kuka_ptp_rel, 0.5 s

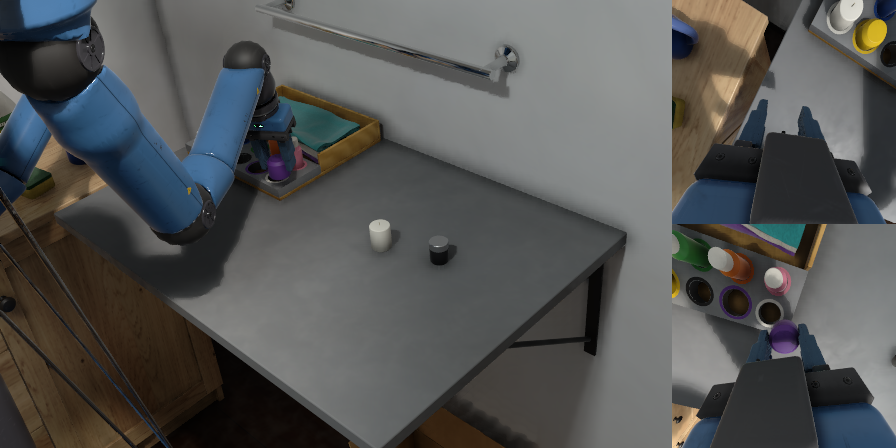R joints -24 20 93 0 -102 2, 548 -6 80, 19 8 -98, 38 -92 0, 40. L joints 13 -12 132 0 -99 0, 410 290 92, 36 8 -93, 22 -98 0, 46. Torso joints 687. Base. Camera -323 -1035 846, 57 59 -57, 65 -75 -12

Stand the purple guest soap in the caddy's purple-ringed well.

R: PTP_REL {A1 -6.26, A2 8.16, A3 -14.64, A4 -0.16, A5 6.66, A6 -1.17}
R: GRIP(35.2)
L: PTP_REL {A1 -0.06, A2 -0.08, A3 0.13, A4 -0.04, A5 -0.02, A6 0.05}
